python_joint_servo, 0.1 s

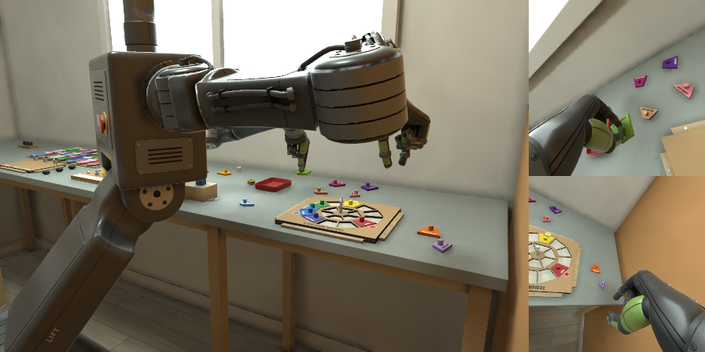R joints 98 80 -84 128 72 -76 50, 427 -309 221, 1 0 -100, 100 0 1, 13, tips 15 27 124, 15 67 125, 7 44 74, -10 40 66, -22 39 60. L joints 59 28 -57 95 22 -109 86, 561 199 97, 2 3 -100, -72 -70 -3, 1, tips 16 -35 124, 16 -57 125, 7 -45 63, -10 -42 56, -22 -42 51. Torso joints 389. Base. Camera -177 -844 372, 48 84 -23, 87 -50 0
right.servo_j([1.711, 1.390, -1.458, 2.229, 1.251, -1.319, 0.869])
right.gripper.move(0.013)
right.move_thumb(0.015, 0.027, 0.124)
right.move_index(0.015, 0.067, 0.125)
right.move_middle(0.007, 0.044, 0.074)
right.move_ring(-0.010, 0.040, 0.066)
right.move_little(-0.022, 0.039, 0.060)
left.servo_j([1.036, 0.489, -0.999, 1.656, 0.390, -1.908, 1.493])
left.gripper.move(0.001)
left.move_thumb(0.016, -0.035, 0.124)
left.move_index(0.016, -0.057, 0.125)
left.move_middle(0.007, -0.045, 0.063)
left.move_ring(-0.010, -0.042, 0.056)
left.move_little(-0.022, -0.042, 0.051)
torso.move(0.389)
base.move(0.000, 0.000, 0.000)

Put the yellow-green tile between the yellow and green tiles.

right.servo_j([1.711, 1.392, -1.457, 2.230, 1.252, -1.319, 0.869])
right.move_index(0.015, 0.066, 0.125)
right.move_little(-0.021, 0.038, 0.059)
left.servo_j([1.081, 0.300, -1.063, 1.543, 0.326, -1.997, 1.612])
left.gripper.move(0.000)
left.move_thumb(0.017, -0.043, 0.122)
left.move_index(0.018, -0.048, 0.123)
left.move_middle(0.007, -0.045, 0.062)
